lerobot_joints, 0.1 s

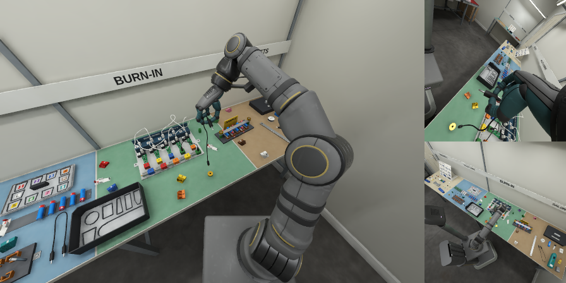R joints 33 23 67 67 16 102 -78, 373 170 393, -8 -4 -100, -42 91 0, 2, tips 15 28 91, 15 47 92, 6 38 52. Torso joints 548. Base. Head 0 48. Camera 19 158 698, 67 0 -74, 0 -100 0
{"j1.pos": 33.3, "j2.pos": 23.3, "j3.pos": 66.8, "j4.pos": 67.5, "j5.pos": 16.4, "j6.pos": 102.3, "j7.pos": -77.7, "grip.pos": 2, "thumb_x.pos": 14.9, "thumb_y.pos": 28.1, "thumb_z.pos": 90.5, "index_x.pos": 15.4, "index_y.pos": 47.2, "index_z.pos": 91.6, "middle_x.pos": 5.7, "middle_y.pos": 38.3, "middle_z.pos": 52.2, "t1.pos": 547.7, "forward.pos": 0.0, "left.pos": 0.0, "turn_left.pos": 0.0, "pan.pos": 0.0, "tilt.pos": 48.1}

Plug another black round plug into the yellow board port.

{"j1.pos": 33.2, "j2.pos": 23.3, "j3.pos": 66.8, "j4.pos": 67.4, "j5.pos": 16.4, "j6.pos": 102.3, "j7.pos": -77.6, "grip.pos": 0, "thumb_x.pos": 15.9, "thumb_y.pos": 34.4, "thumb_z.pos": 88.2, "index_x.pos": 16.7, "index_y.pos": 40.2, "index_z.pos": 87.5, "middle_x.pos": 5.8, "middle_y.pos": 38.3, "middle_z.pos": 52.1, "t1.pos": 547.7, "forward.pos": -0.4, "left.pos": 3.0, "turn_left.pos": 3.9, "pan.pos": 0.0, "tilt.pos": 48.1}
